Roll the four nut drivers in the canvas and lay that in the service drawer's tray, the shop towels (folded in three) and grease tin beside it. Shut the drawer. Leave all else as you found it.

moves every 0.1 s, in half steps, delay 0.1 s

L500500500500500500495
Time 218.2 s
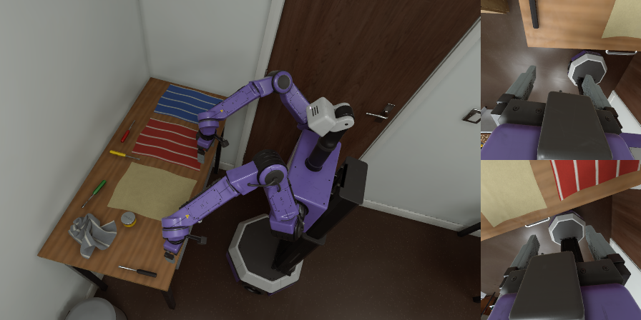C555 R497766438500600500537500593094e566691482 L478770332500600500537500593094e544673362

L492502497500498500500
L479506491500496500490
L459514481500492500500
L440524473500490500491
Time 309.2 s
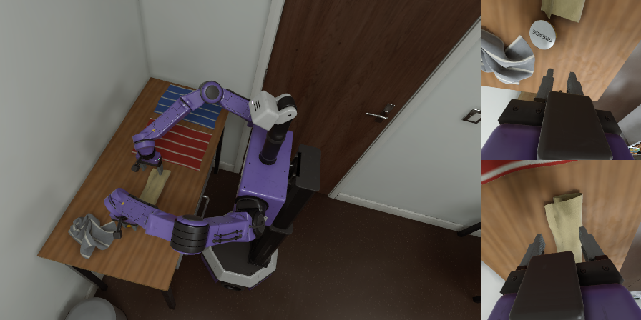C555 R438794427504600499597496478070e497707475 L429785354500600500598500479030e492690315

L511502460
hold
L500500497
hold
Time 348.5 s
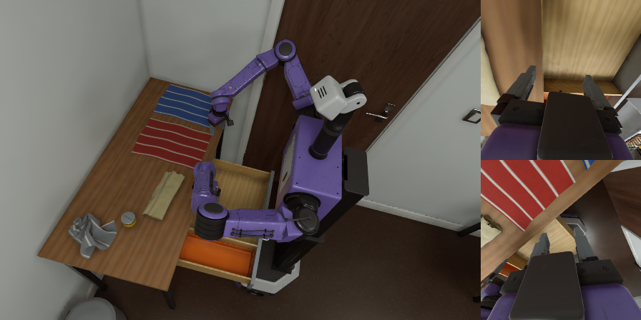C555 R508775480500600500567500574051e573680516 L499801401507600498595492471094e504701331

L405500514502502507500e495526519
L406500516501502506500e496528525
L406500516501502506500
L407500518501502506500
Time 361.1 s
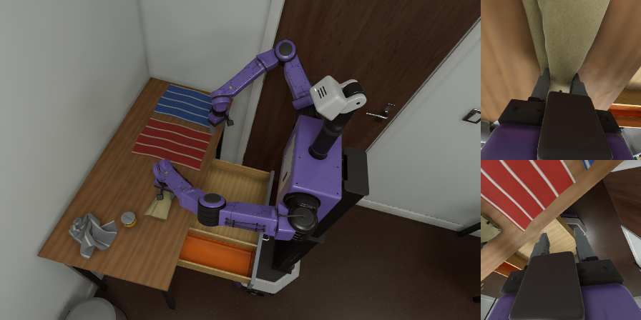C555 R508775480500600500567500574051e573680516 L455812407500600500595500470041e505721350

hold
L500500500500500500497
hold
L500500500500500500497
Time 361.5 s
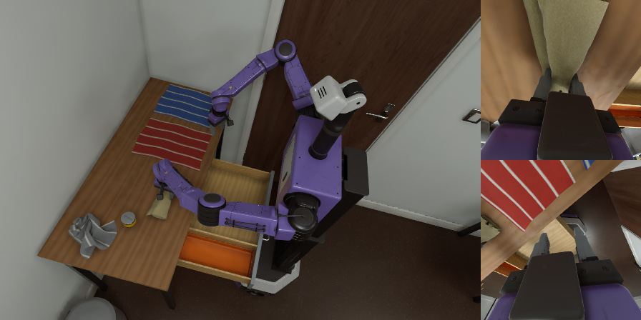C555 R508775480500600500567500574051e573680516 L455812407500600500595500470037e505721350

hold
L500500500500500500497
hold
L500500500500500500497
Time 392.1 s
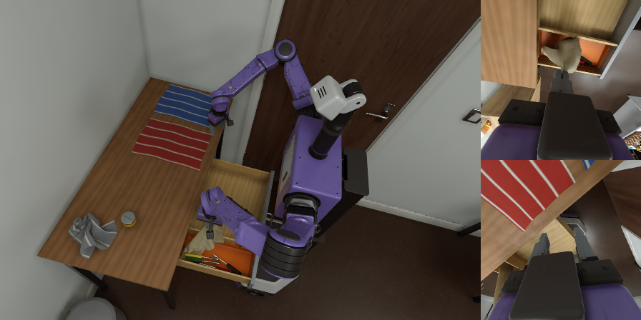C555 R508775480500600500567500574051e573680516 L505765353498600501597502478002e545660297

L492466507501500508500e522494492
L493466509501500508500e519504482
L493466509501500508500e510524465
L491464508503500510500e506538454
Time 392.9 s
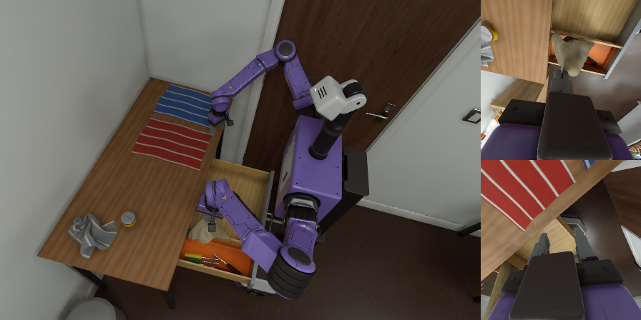C555 R508775480500600500567500574051e573680516 L502752356488599503597513478002e549666288

L489460514503500512500e501520483
L486458515502500514500e500516487
L485458516503500515500e502512491
L485458519503500515500e498510493
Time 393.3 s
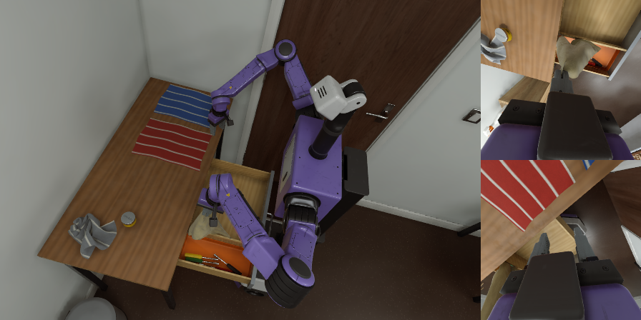C555 R508775480500600500567500574051e573680516 L500745358480598504596520478002e550670284

L486458522505500514500e495510493
L487456523505500514500e491508498
L487454526503500512500e489506501
L490454533503500512500e485498509
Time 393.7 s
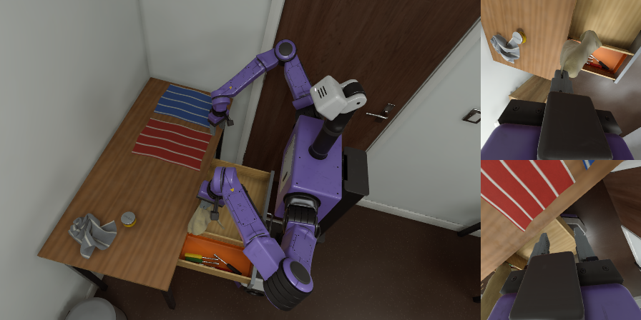C555 R508775480500600500567500574051e573680516 L498737362472596506593529479002e549671283

L492452539503502512500e482492516
L493452548503500512500e477488523
L496452553503500512500e471488528
L498456552503500510500e469490529
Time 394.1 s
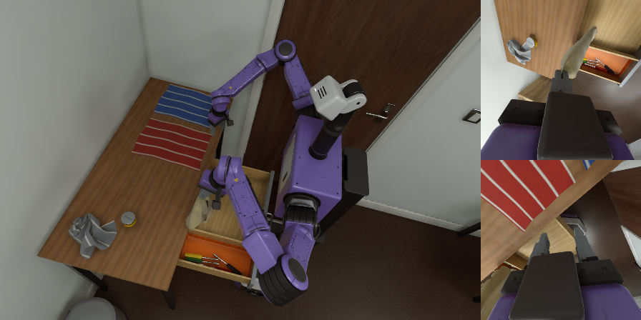C555 R508775480500600500567500574051e573680516 L496728368464593508591537479002e546670286

L499462547504502508500e473490527
L498472534e480496520
L500482523502500504500e485498513
hold
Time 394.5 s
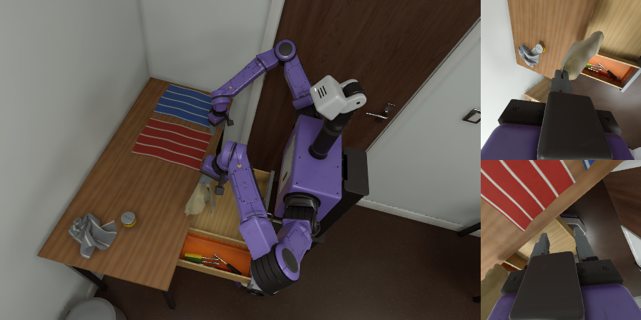C555 R508775480500600500567500574051e573680516 L496721377459591509589542480002e541668291

hold
hold
L502500501
hold
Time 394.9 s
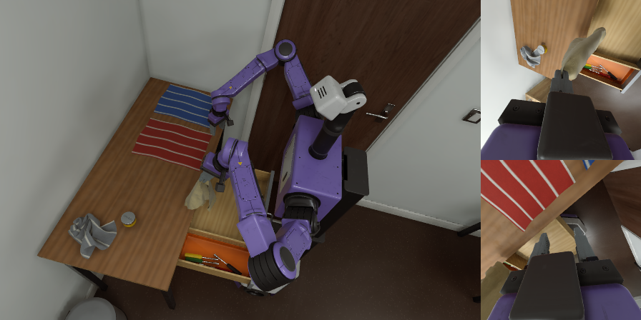C555 R508775480500600500567500574051e573680516 L496720378458590509588543480002e540668292

hold
hold
hold
hold
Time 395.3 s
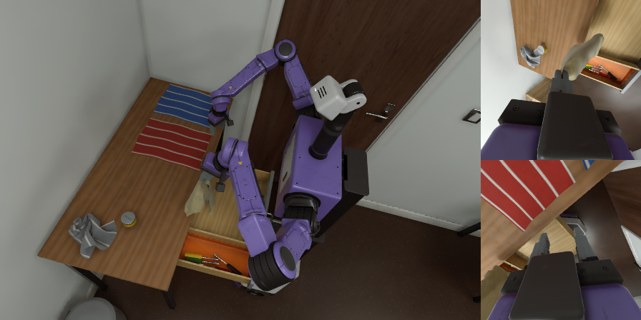C555 R508775480500600500567500574051e573680516 L496720378458591509588543480002e540668292

hold
hold
hold
hold
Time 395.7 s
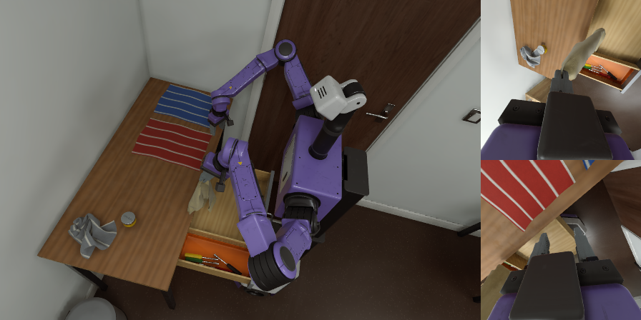C555 R508775480500600500567500574051e573680516 L496720378458591509588543480002e540668292

hold
hold
hold
hold
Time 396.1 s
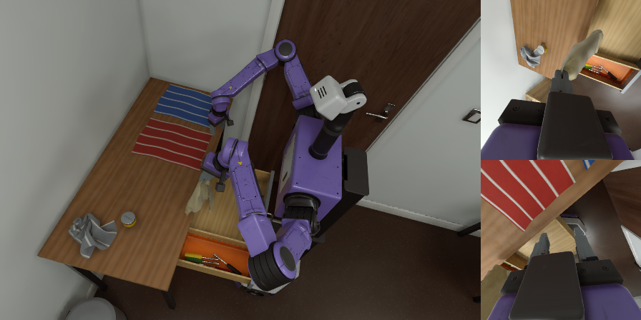C555 R508775480500600500567500574051e573680516 L496720378458591509588543480002e540668292

hold
hold
hold
hold
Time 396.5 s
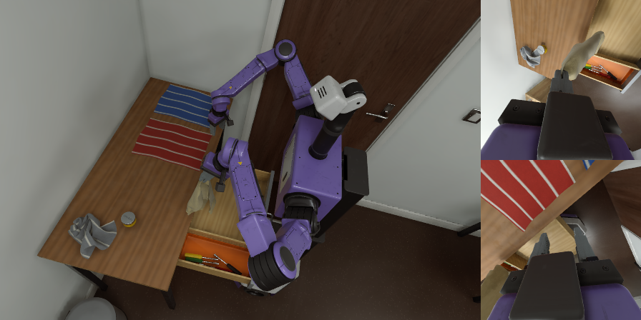C555 R508775480500600500567500574051e573680516 L496720378458591509588543480002e540668292

hold
hold
hold
hold
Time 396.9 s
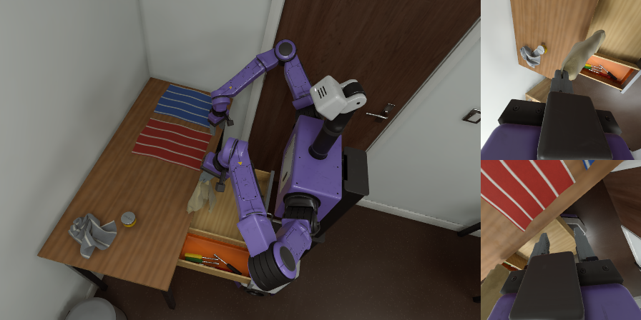C555 R508775480500600500567500574051e573680516 L496720378458591509588543480002e540668292

hold
hold
hold
hold
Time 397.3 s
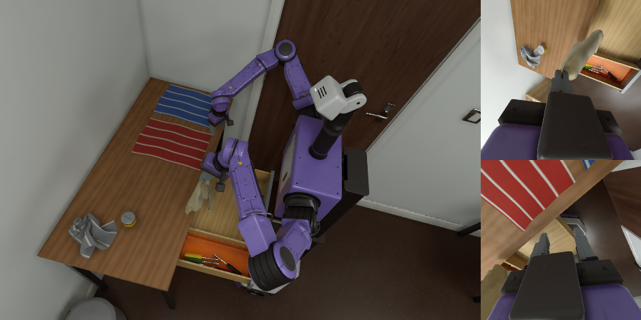C555 R508775480500600500567500574051e573680516 L496720378458591509588543480002e540668292

hold
hold
hold
hold
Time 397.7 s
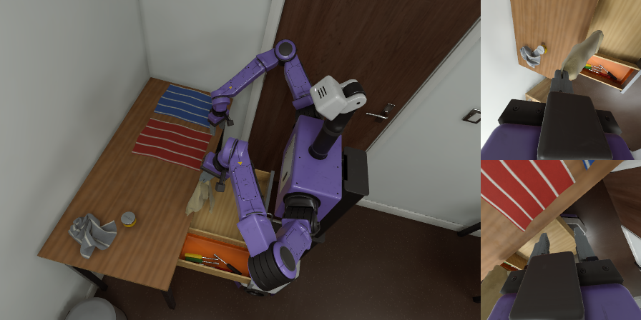C555 R508775480500600500567500574051e573680516 L496720378458591509588543480002e540668292

hold
hold
hold
hold
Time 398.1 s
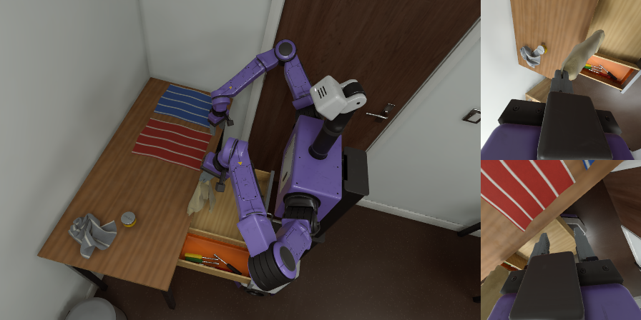C555 R508775480500600500567500574051e573680516 L496720378458591509588543480002e540668292

hold
hold
hold
hold
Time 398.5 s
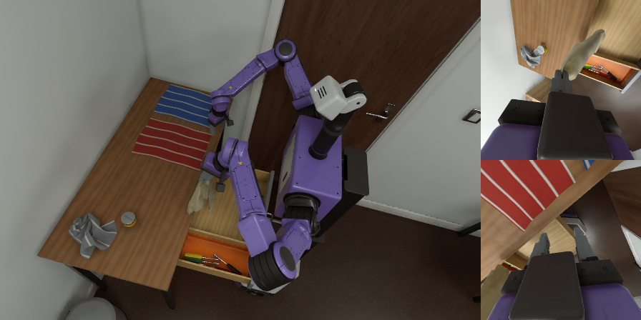C555 R508775480500600500567500574051e573680516 L496720378458591509588543480002e540668292

hold
hold
hold
hold
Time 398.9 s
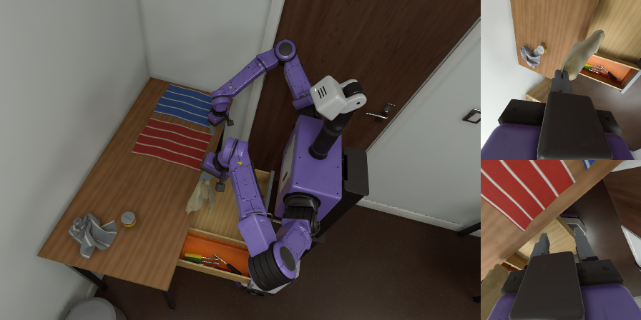C555 R508775480500600500567500574051e573680516 L496720378458591509588543480002e540668292

hold
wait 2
R500500497500498503500 L497498500
R498498493 L497496500502498501500
R496498489501496506500 L496494502
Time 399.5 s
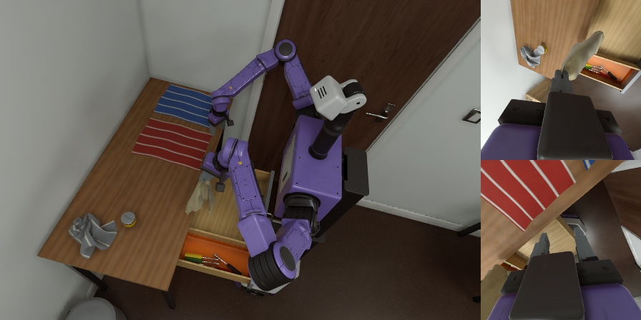C555 R508775480500600500567500574051e573680516 L495720378458590509588543480002e540668292

R494496485501494508500 L496492502502496501500
R494496482503492510500 L493490502502496501500
R493496479501490511500 L493488502504494501500
R491496475502488514500 L490486503504494501500
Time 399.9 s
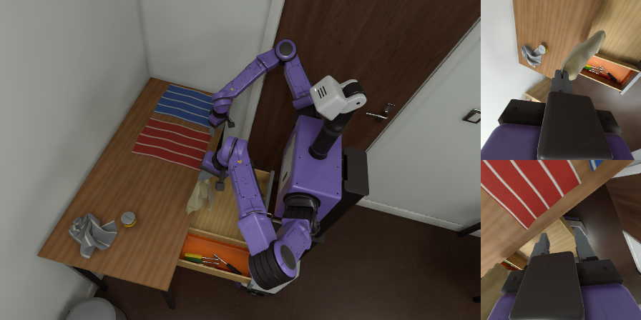C555 R507774477495600501564503577051e573679515 L494719379458590509588543483002e540667293

R489496471502486517500 L489484504504492501500
R487494467504484518500 L488482506504492501500
R487492465502484520500 L487482507506490502500
R485492460503482522500 L485480506506490502500
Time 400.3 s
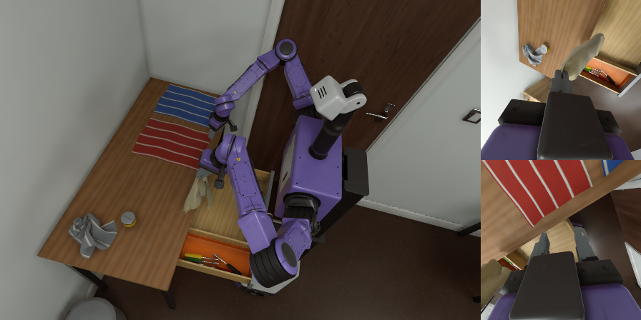C555 R505774472484599502556507582051e572678515 L492716380457590510589544488002e540666294

R485490458503480525500 L484480508506488502500
R485490455503478525500 L483480509509486502500
R483490454503478528500 L481482511509486502500
R483490454503478528500 L480484510509486502500
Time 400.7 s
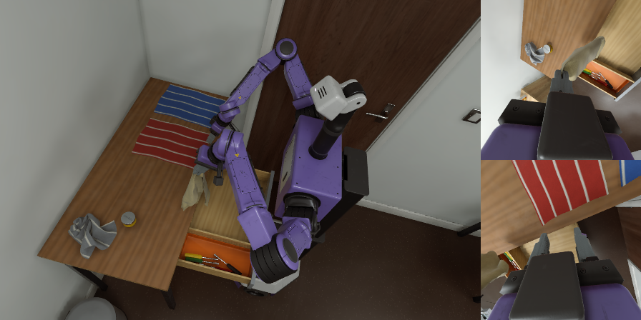C555 R502772464469595501544513589051e572677513 L489712381455589510589545497002e540664296

R483490454502476530500 L480488510507488501500
R483490454502476527500 L479490511507486501500
R485490455502476527500 L479494511507486501500
R485488455503478528500 L477494513509486502500e490498513
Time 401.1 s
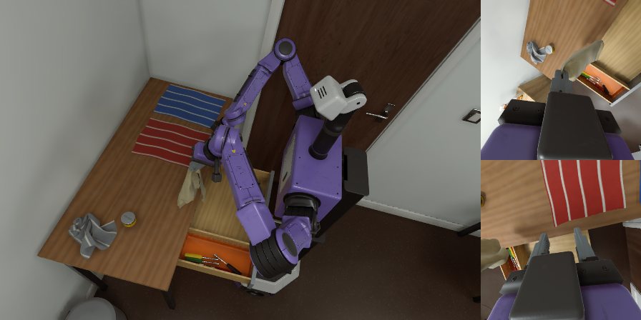C555 R499770456453588497528518594051e570676512 L486710383454588510589545507002e540662298

R486488456502478530500 L477496513509486502500
R488490457502478530500 L477496513509486502500
R490490457501476528500 L479496514509486502500
R490488457501476528500 L479496514509486502500
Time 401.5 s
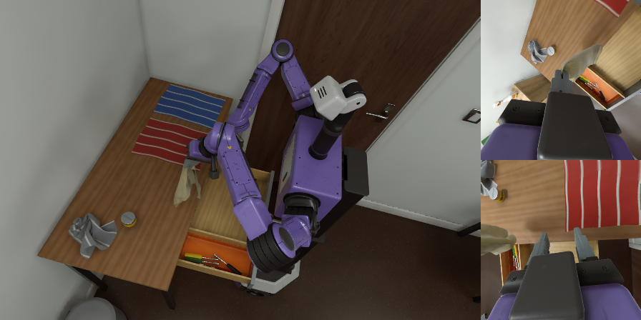C555 R496768448439579491511519598051e568677511 L481709385453587511587545517002e538661301

R493488457501476528500 L478496516509486502500
R495488458502478530500 L478496516507486501500
R498488458502476530500 L476496517510486500500
R499488456502476530500 L476496517510486500500
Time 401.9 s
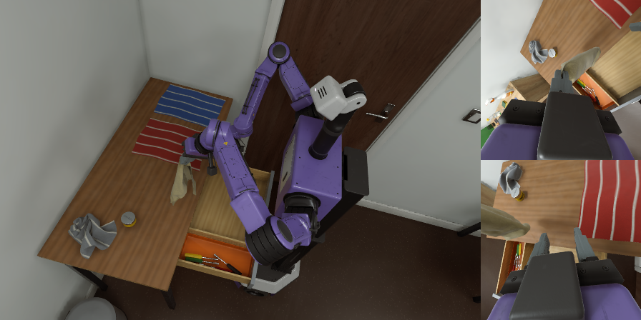C555 R495766440428567482493519598051e565680512 L477709388451587511585545527002e537660304

R503488457501476528500 L476496517510486500500
R505488458501478528500 L476496517509486502500
R506488459501478528500 L476498517509486502500
R506488459501478528500e490538510 L476498517509486502500
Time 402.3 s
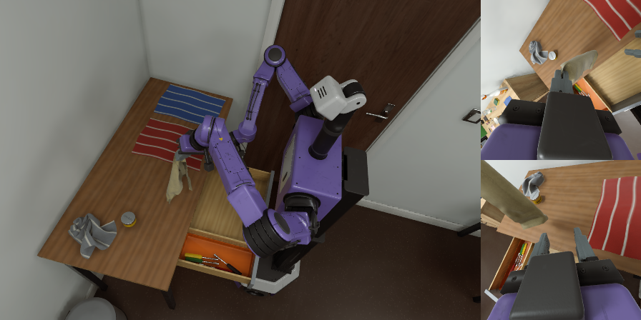C555 R496764432420554472476515596051e563685512 L473708391450586511582543537002e536659308

R508490461500478526500 L476498517508488499500
R507490465500478526500 L478498516507488501500e485502519
R507490468500480523500 L480498515507490501500
R508492471500482520500 L482498514507490501500
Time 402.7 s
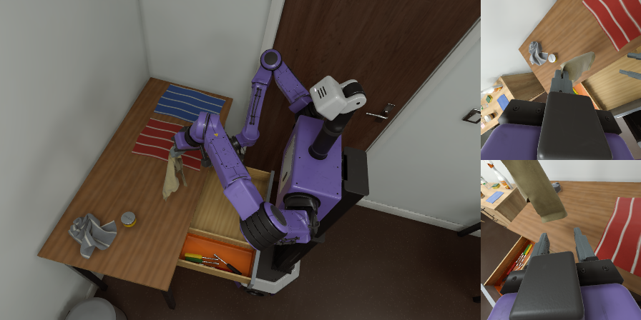C555 R497762425417540461461509592051e561692513 L469708394449585512579541546002e534658312

R510494475501486518500 L485498513507490501500
R509494479500486516500 L486498512506490499500
R508494481500488513500 L487500510504492501500
R505494484500490513500 L488500509504494501500
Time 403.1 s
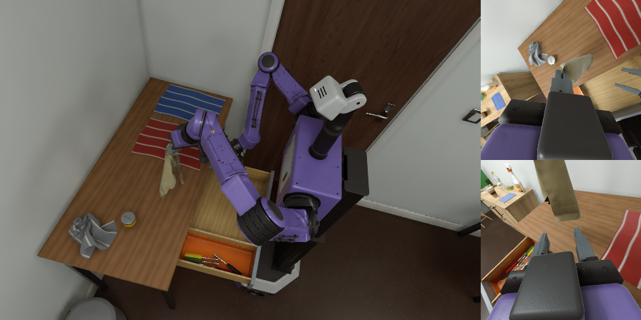C555 R498761421417532453452504587051e559696514 L466708397449585512576539552002e532658315

R504496488500492510500 L492500507
R503498490499494507500 L493500505503498500500
R502498494499496504500
R502498494 L498500503501498498500
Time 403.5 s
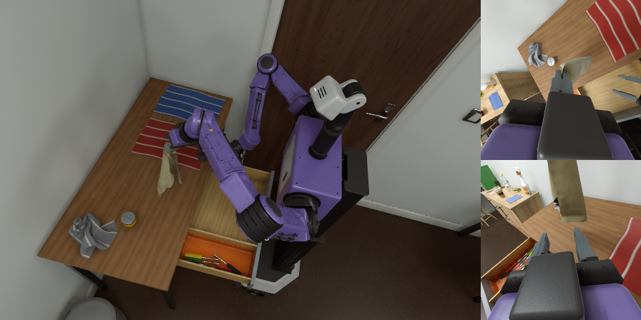C555 R499760419418527449447501585051e559698514 L464708398448585512575538555002e532658317

R501500498500498503500 L499498502500498500500
R501500498
hold
hold
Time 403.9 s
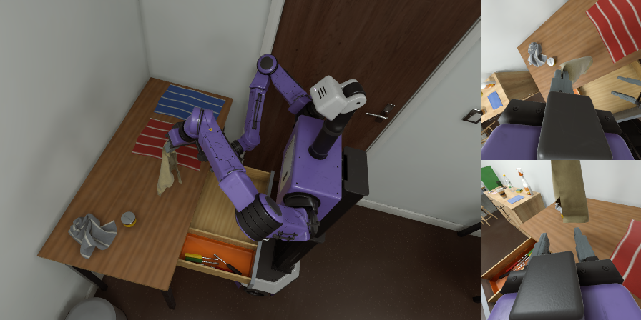C555 R499760418418526448446500584051e559698514 L464708398448585512574538555002e532658318

hold
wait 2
L500500500
R498500499500502500500 L500500500503498500500
R497502498 L500500500504494498500
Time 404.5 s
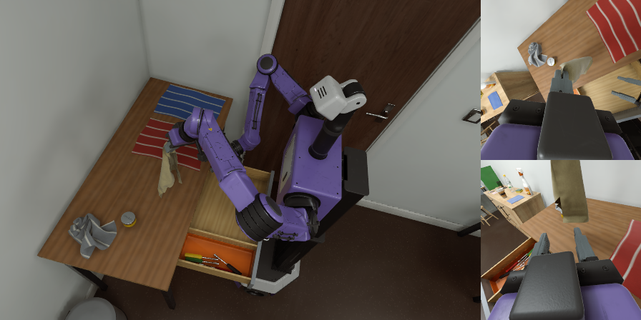C555 R499760418418526448447500584051e559698514 L464708398448585512574538555002e532658318

R495504496500504500497 L501500498506492499500
R494506498500506500500 L500500500507488498500
R492508497500508500500 L500500500508486499500
R491508495500508500500 L500500500510482497500
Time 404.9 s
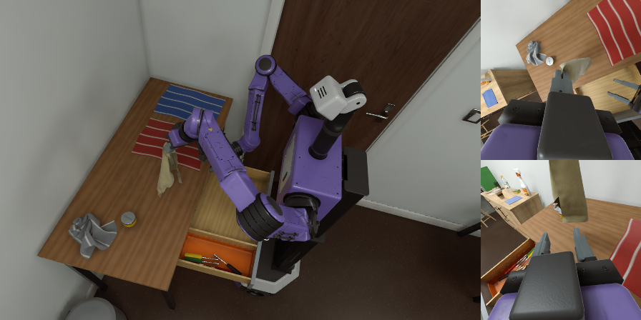C555 R498761418417526451449500586048e557699513 L464708398448585512571535561002e532657318

R489510494500510500496 L500500500512480497500
R487512495500512500500 L501500498514478495500
R487512495500512500500 L500500500515476497500
R486512492500512500500 L500500500515474497500
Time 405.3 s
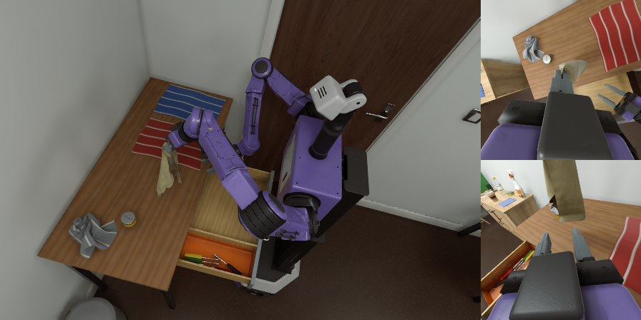C555 R496763417414526456455500589044e553700509 L464708398449585512563528572002e533656319

R488512493500514500496 L500500500515474497500e505496504
R487514495500514500500 L501498498515474497500
R487514495500514500500 L501498498518474496500
R485514493500512500500 L501500498518474496500
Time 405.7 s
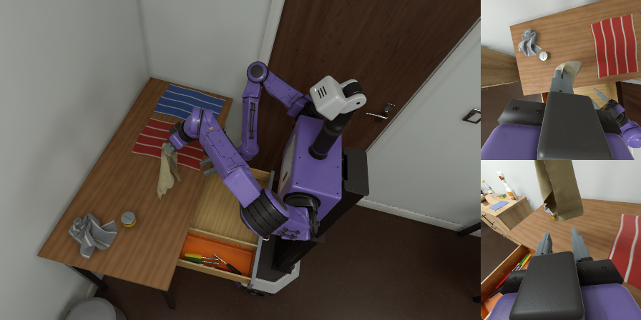C555 R493765416411526463462500593040e548702505 L464708398448585512551520584002e534655319

R486514492501512498496 L500500500517474495500
R486512492501512498500 L500500500515474497500
R487512495500514500500e480518474 L500498500515474497500
R487512495500514500500e481522472 L500500500515474497500
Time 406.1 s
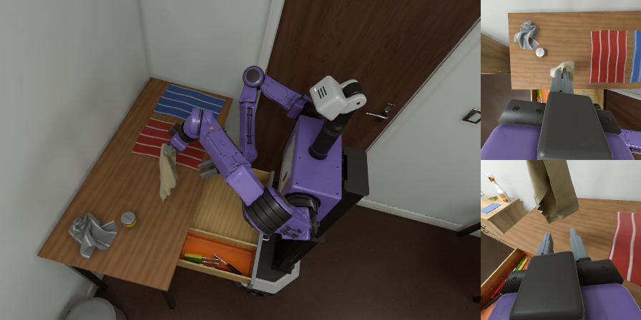C555 R491768414408526471469500595036e543705500 L464708398448585512536509593002e536654320

R487514495500514500497 L500500500515474497500
R488512493500512500500 L500500500515474497500e503494505
R489512494500512500500 L500500500515476497500
R492510494500510500500 L501500498512480497500
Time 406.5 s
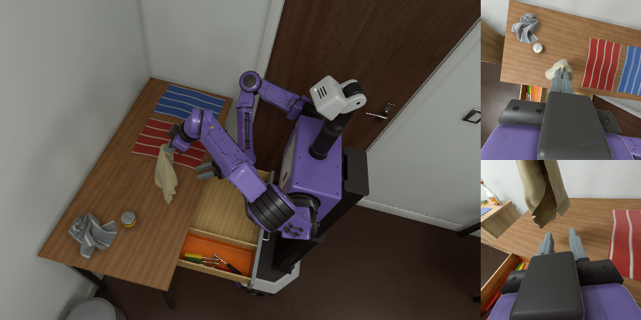C555 R488770413406526478478500597033e540708495 L464708398448585512521499598002e538652322

R491508495500508500500 L501500498510484497500
R492506497500506500500 L501500498507486498500
R494506498500506500497 L502500501507488498500
hold
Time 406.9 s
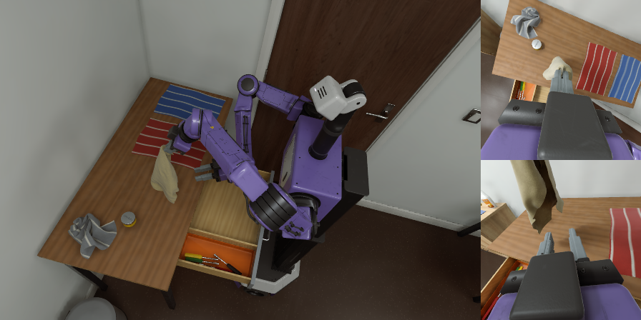C555 R487772412405526483483500598033e538710491 L464708398448585512510493599002e539651322

R498502499 L500500500503496500500
hold
hold
hold
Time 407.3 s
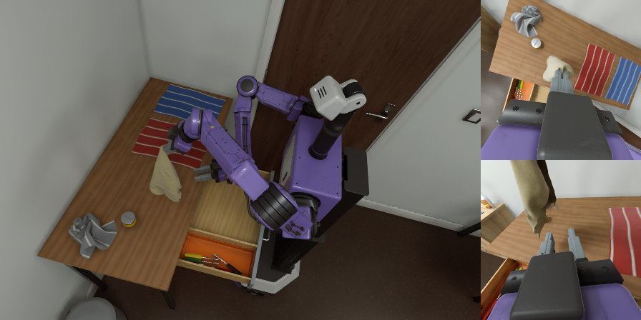C555 R486772412405526484484500599030e537710490 L464708398448585512508491599002e539651322

hold
hold
hold
R500500500
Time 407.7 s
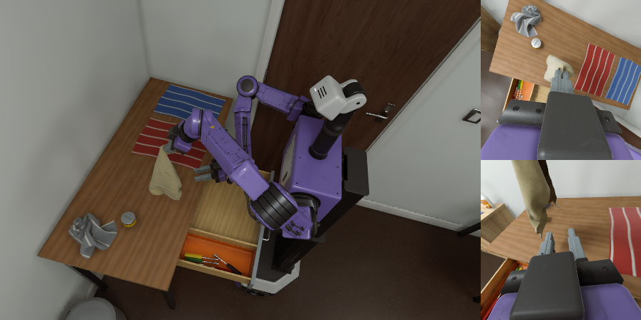C555 R486772412405526484484500599030e537710490 L464708398448585512508491599002e539651322

hold
hold
hold
hold
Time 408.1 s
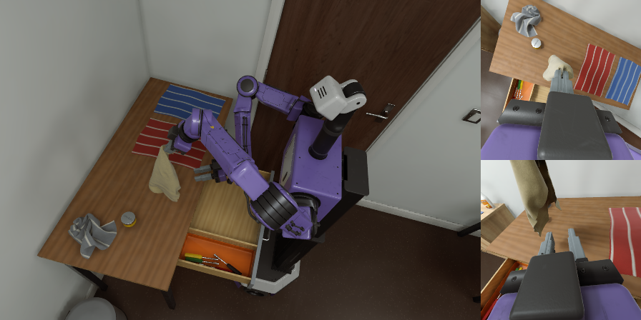C555 R486772412405526484484500599030e537710490 L464708398448585512508491599002e539651322

hold
hold
hold
hold
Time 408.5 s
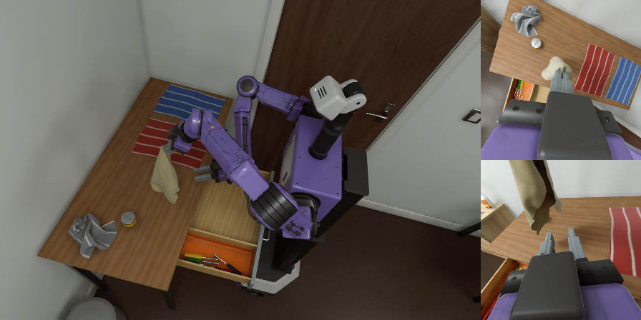C555 R486772412405526484484500599030e537710490 L464708398448585512508491599002e539651322

hold
hold
hold
R497500498500502500500
R492498497500504500500
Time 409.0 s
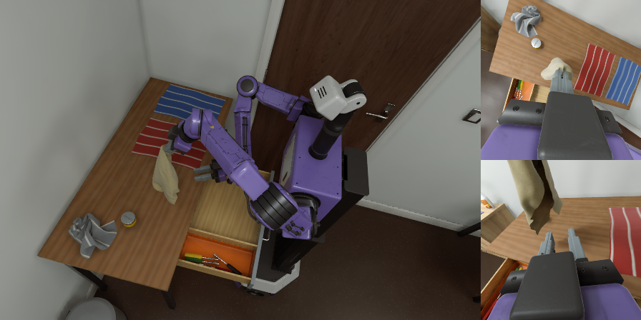C555 R486772412405526484484500599030e537710490 L464708398448585512508491599002e539651322

R485498493500508500500
R477498490500510500503
R468498485500514500500
R462496483500516500500
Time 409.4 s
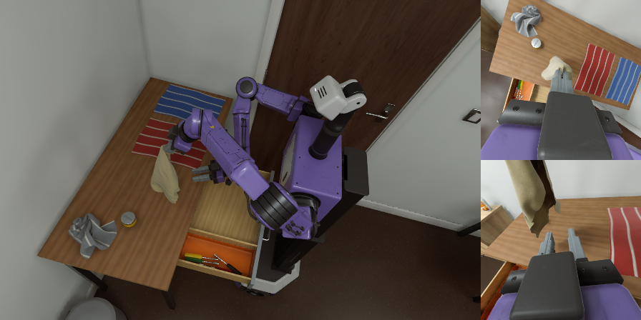C555 R484772411404526488488500599033e536711487 L464708398448585512508491599002e539651322

R458496482500518500500
R460496484500516500500
R460498486500512500500e491514473
R462498490500508500500e495514483
